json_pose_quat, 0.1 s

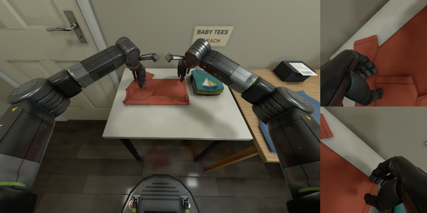R 675 -107 828, -1 0 -100, 100 7 -1, 29, tips 15 25 124, 21 68 125, 4 69 125, -12 69 121, -28 71 109. L 638 109 810, -24 1 -97, -97 6 24, 33, tips 15 -23 124, 21 -70 126, 4 -71 125, -12 -71 122, -27 -73 110. Base. Camera 169 1 1238, 59 1 -81, 1 -100 0
{"right": {"position": [0.675, -0.107, 0.828], "rotation": [0.001, -0.680, -0.733, 0.002], "gripper": 0.029, "thumb": [0.015, 0.025, 0.124], "index": [0.021, 0.068, 0.125], "middle": [0.004, 0.069, 0.125], "ring": [-0.012, 0.069, 0.121], "little": [-0.028, 0.071, 0.109]}, "left": {"position": [0.638, 0.109, 0.810], "rotation": [0.083, 0.679, -0.724, -0.087], "gripper": 0.033, "thumb": [0.015, -0.023, 0.124], "index": [0.021, -0.070, 0.126], "middle": [0.004, -0.071, 0.125], "ring": [-0.012, -0.071, 0.122], "little": [-0.027, -0.073, 0.110]}, "base": [0.000, 0.000, 0.000]}

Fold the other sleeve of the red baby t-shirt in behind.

{"right": {"position": [0.677, -0.107, 0.827], "gripper": 0.028, "middle": [0.004, 0.068, 0.125]}, "left": {"position": [0.658, 0.110, 0.818], "rotation": [0.063, 0.675, -0.732, -0.070], "gripper": 0.031, "thumb": [0.015, -0.024, 0.124], "ring": [-0.013, -0.070, 0.122]}}
